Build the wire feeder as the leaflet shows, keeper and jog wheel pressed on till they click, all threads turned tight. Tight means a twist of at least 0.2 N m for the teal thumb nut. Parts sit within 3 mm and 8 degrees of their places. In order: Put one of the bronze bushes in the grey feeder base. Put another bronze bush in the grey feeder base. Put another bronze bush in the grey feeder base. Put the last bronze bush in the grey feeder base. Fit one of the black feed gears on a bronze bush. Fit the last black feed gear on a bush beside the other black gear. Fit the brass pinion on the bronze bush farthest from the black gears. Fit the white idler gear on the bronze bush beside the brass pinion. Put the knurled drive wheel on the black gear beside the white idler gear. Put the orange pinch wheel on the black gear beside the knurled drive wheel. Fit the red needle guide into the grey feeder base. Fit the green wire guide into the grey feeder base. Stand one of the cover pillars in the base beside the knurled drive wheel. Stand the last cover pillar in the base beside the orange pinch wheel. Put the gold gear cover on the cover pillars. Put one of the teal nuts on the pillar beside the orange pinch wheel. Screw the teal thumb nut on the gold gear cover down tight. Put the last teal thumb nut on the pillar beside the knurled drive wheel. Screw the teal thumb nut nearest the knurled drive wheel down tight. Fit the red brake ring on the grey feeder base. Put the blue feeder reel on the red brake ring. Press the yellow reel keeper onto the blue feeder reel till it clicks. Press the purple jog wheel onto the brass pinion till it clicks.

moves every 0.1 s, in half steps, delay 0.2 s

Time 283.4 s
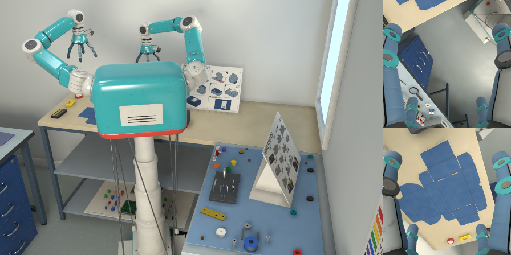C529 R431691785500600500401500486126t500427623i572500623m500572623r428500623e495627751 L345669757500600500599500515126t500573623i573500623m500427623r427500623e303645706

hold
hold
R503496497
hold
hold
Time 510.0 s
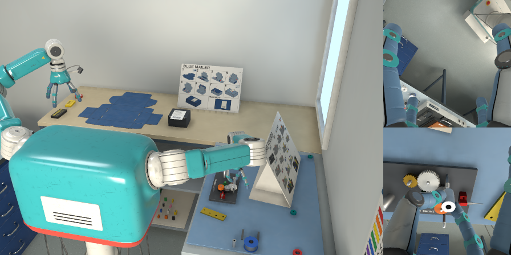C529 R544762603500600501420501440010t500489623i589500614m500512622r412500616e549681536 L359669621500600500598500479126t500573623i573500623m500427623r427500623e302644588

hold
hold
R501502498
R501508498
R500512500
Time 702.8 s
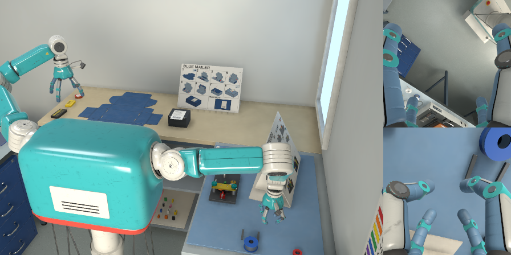C529 R575764541500600501429500570046t500471623i530500623m500529623r470500624e560659493 L359668633500600500598500480126t500573623i573500623m500427623r427500623e303645600

hold
hold
hold
R502498501 B500500500
R507500488500492500500
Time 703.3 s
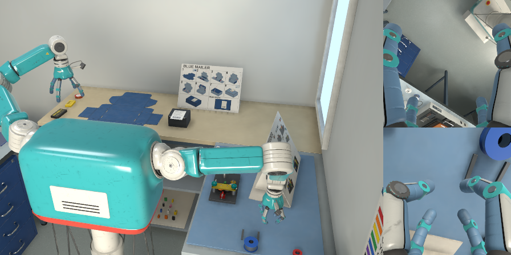C529 R575764542500600500429500570046t500471623i530500623m500529623r470500624e560659493 L359668633500600500598500481126t500573623i573500623m500427623r427500623e303645600

R516502472500488500500
R532508456
R548516444500502500500
R557522433500516500500
R560526431500526500500
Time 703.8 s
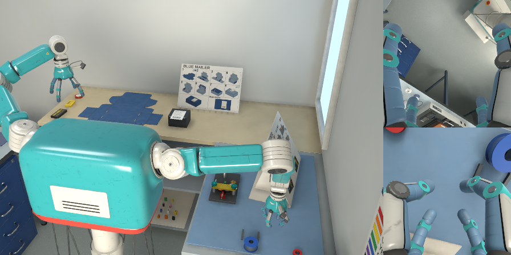C529 R582766534500600500426500567046t500471623i530500623m500529623r470500624e560658492 L359669634500600500598500481126t500573623i573500623m500427623r427500623e303645600

R558528434498518499500
R552528445498504499500
R543522458500496500500
R530516468500494500500
R516508484501494498500
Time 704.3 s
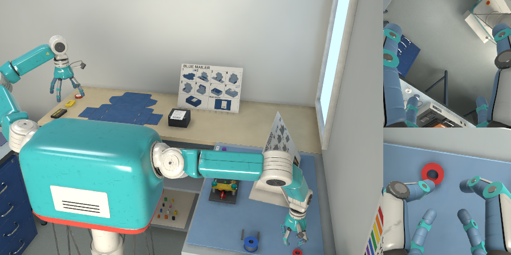C529 R596774519500600500434500575046t500471623i530500623m500529623r470500624e559668485 L359669634500600500598500481126t500573623i573500623m500427623r427500623e303645600

hold
hold
hold
hold
R500508500t500501500i499500500r501500500
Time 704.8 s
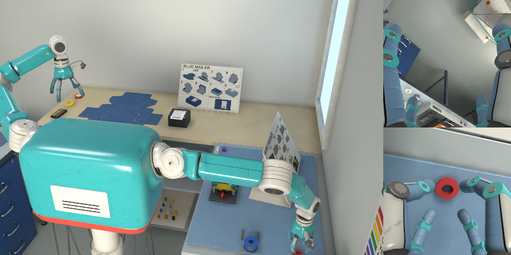C529 R599776516500600500432500573046t500471623i530500623m500529623r470500624e559670484 L359669634500600500598500481126t500573623i573500623m500427623r427500623e303645600

R501520503t500505499i494500499m500495499r507500498
R501528505t500501500i499500500m500499501r501500500
R502530504m500499500
R500524500
R498518499r499500500
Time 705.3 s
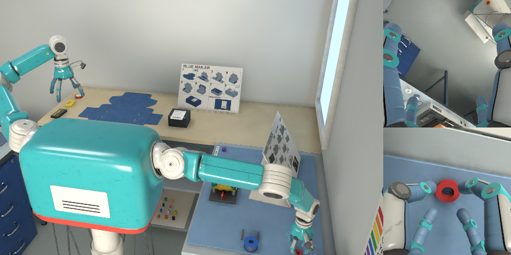C529 R599781517500600500432500573041t500473623i527500623m500528623r473500623e559677484 L359669634500600500598500481126t500573623i573500623m500427623r427500623e303645600

R500512500
R501506498
hold
hold
Rt500505500i495500500m500496500r505500500
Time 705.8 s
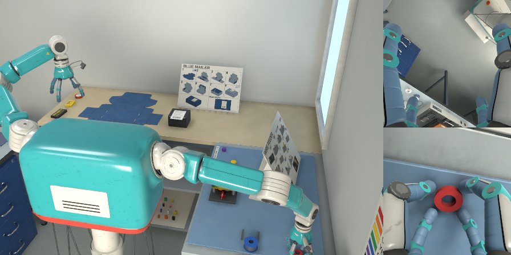C529 R599785517500600500432500573042t500472623i528500623m500528623r472500623e559680484 L359669634500600500598500481126t500573623i573500623m500427623r427500623e303645600

hold
Rt500505500
Rt500505500i494500500m500496501r505500500
Rm500496500r505500500
R502500501500500500500t500500499i494500500m500501500
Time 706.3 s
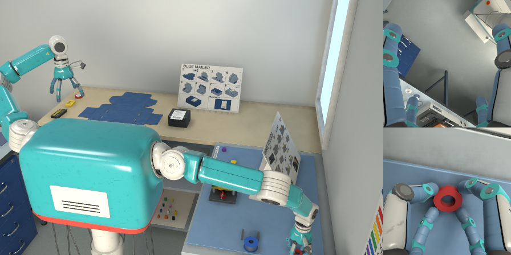C529 R599785517500600500432500573034t500477623i526500623m500524623r476500623e559680484 L359669634500600500598500481126t500573623i573500623m500427623r427500623e303645600

Rt500503499i496500499m500496499r503500499
Rt500508497i490500496m500489496r509500496
Rt500512495i483500492m500483493r514500493
Rt500513495i482500492m500482492r516500493
R500496500r515500493
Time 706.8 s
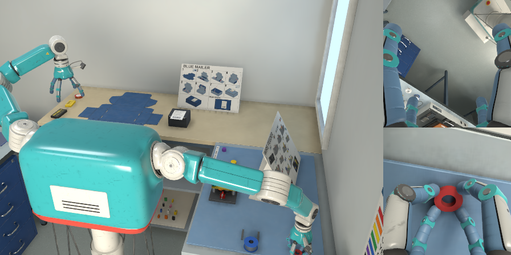C529 R599785517500600499432500573031t500479623i524500623m500523623r479500623e559681484 L359669634500600500598500481126t500573623i573500623m500427623r427500623e303645600

R500488500i484500493
R495482509500502500500
R483480525500504500500
R472480544500508500500
R463480564500510500500
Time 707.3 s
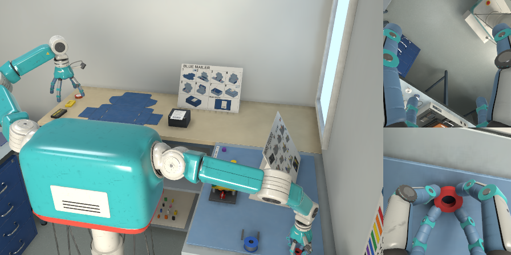C529 R598782519500600500433500574030t500480623i523500623m500523623r480500623e559677485 L359669634500600500598500481126t500573623i573500623m500427623r427500623e303645600

R454478580500512500500
R450476587500514500500
R449476589500514500500
R448478588500512500500
R446478591502504501500
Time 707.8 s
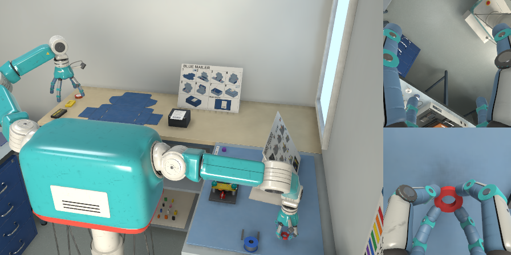C529 R587777538500600500441501581030t500480623i523500623m500523623r480500623e561675492 L359669634500600500598500481126t500573623i573500623m500427623r427500623e303645600

R447478592502494501500
R449478593500478500500
R452480592500462500500
R451482594500450500500
R453482595500440500500
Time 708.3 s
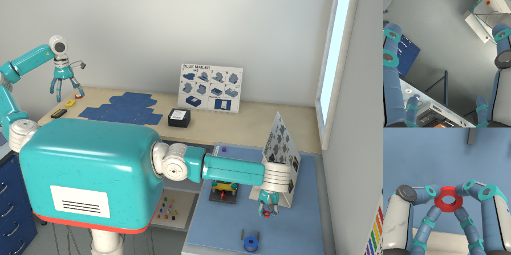C529 R573771564500600500434500575030t500480623i523500623m500523623r480500623e562684503 L359669634500600500598500481126t500573623i573500623m500427623r427500623e303645600

R454482593502438501500
R454484593502440501500
R453484595500450500500
R453484595500470500500
R453486595500494500500
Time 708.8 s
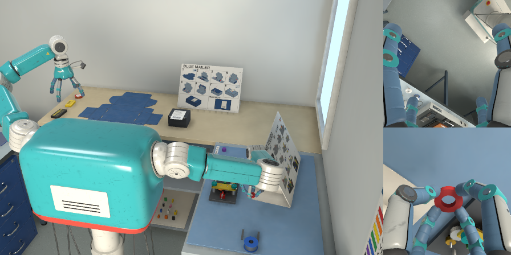C529 R559767590500600500405500530030t500480623i523500623m500523623r480500623e559694523 L359669634500600500598500481126t500573623i573500623m500427623r427500623e303645600

R454486596501516498500
R455488594501536498500
R454488596502552501500
R456490590500554500500
R462490579501550498500
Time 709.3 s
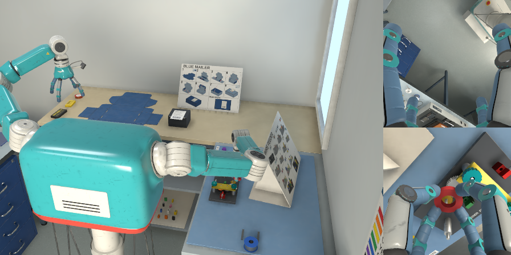C529 R547764617500600499408500540030t500480623i523500623m500523623r480500623e548700548 L359669634500600500598500481126t500573623i573500623m500427623r427500623e303645600

R469490565501540498500
R477492549501530498500
R485494531503520499500
R494496510
hold
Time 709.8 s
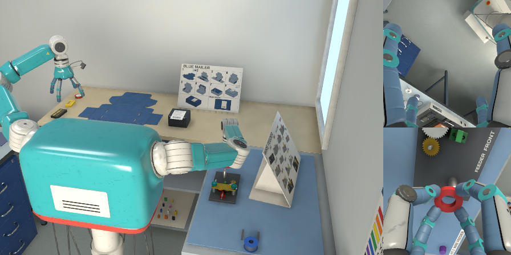C529 R538762636500600499430500572030t500480623i523500623m500523623r480500623e535700564 L359669634500600500598500481126t500573623i573500623m500427623r427500623e303645600

R499496497500500500500
hold
hold
R501498498
hold
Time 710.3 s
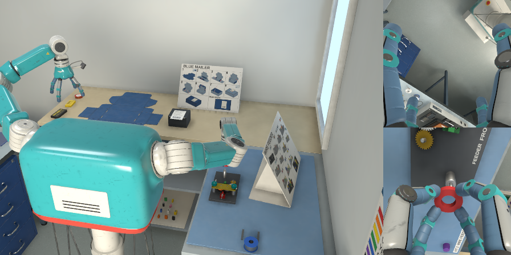C529 R537762636500600500432500573030t500480623i523500623m500523623r480500623e535700564 L359669634500600500598500481126t500573623i573500623m500427623r427500623e303645600

R499506497
R497518498
R496526495
R496528495
R496524495
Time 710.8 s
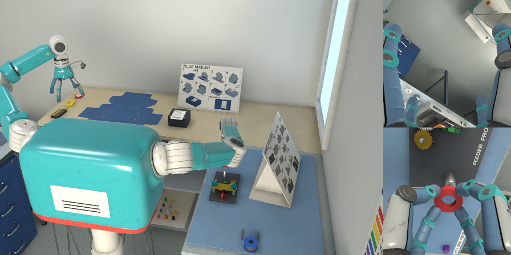C529 R537765636500600500432500573030t500480623i523500623m500523623r480500623e534701564 L359669634500600500598500481126t500573623i573500623m500427623r427500623e303645600

R498516496
R501510498
R500508500
R498508499t500512494i484501494r514501494
R499510497i484501494r514501494
